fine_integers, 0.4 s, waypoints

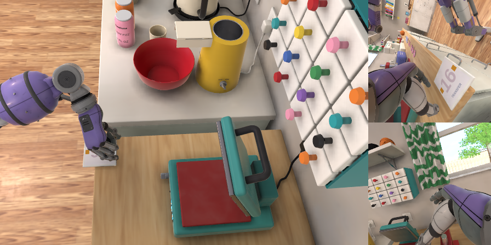R 437 35 377, 41 74 -53, 90 -27 33, 96, tips 15 -12 123, 21 106 124, 4 106 125, -13 107 122. L 349 459 36, 60 1 -80, 9 99 7, 29, tips 15 -16 124, 15 -77 126, 6 -44 74, -10 -40 66. Camera 432 19 838, 12 53 -84, 99 -10 8
43658,3472,37685,-18607,-16674,-13139,9600,1493,-1201,12307,2112,10563,12425,394,10631,12533,-1255,10666,12163,34949,45930,3559,1449,24973,550,2931,1490,-1608,12434,1530,-7727,12553,642,-4351,7437,-988,-4044,6590

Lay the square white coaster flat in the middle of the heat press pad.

43643,3433,37684,-18617,-16673,-13144,9600,1492,-1200,12307,2112,10562,12425,393,10631,12533,-1256,10666,12164,31920,45733,4059,5368,22490,3738,1243,1491,-2776,12433,1489,-6600,12555,643,-4375,7347,-990,-4043,6599
